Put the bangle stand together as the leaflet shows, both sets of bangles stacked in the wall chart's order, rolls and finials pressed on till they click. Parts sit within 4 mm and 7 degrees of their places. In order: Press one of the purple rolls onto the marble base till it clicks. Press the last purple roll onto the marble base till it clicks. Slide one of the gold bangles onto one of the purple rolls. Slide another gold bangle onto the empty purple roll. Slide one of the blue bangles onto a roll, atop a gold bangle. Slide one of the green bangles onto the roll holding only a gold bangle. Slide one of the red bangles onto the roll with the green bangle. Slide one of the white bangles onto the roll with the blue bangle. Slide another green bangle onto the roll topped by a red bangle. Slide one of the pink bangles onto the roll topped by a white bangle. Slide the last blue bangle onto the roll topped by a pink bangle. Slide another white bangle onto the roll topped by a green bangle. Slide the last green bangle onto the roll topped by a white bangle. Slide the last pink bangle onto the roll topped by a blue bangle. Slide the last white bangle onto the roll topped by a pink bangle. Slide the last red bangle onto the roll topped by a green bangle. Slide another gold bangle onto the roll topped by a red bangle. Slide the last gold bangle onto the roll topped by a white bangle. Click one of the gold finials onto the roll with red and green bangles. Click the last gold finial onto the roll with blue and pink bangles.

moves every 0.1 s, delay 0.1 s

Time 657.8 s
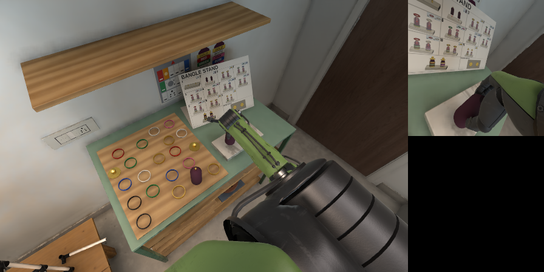C553 R532676386500600499543500590043t515516624i521574626m504574625r488567622e560622299 E463553

R499509500501497500500
R500509499500498500500
R500508499500498500500
R500508500500497500500
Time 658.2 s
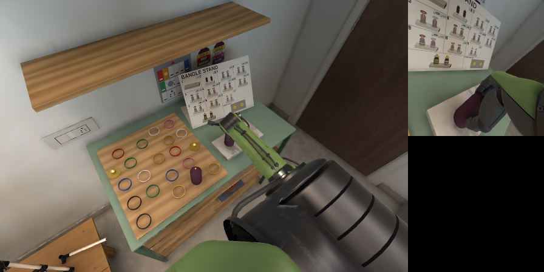C553 R532680386500600500539500592043t515516624i521574626m504574625r488567622e559622298 E463553

R500508500500497500500
R499508500500497500500
R500509500500497500500
R500512499500497500500
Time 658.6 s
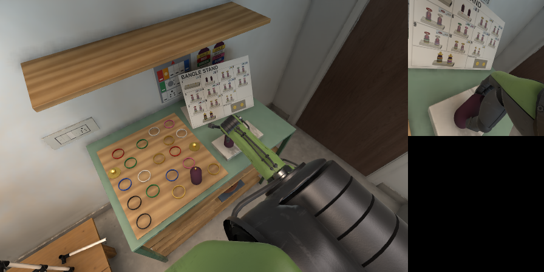C553 R532683386500600500535500594043t515516624i520574625m504574625r488567622e558623298 E463553

R501515499500497500500m501485496
R502515499t504539487i500476493m501486497
R501513500
R500508500498502500500
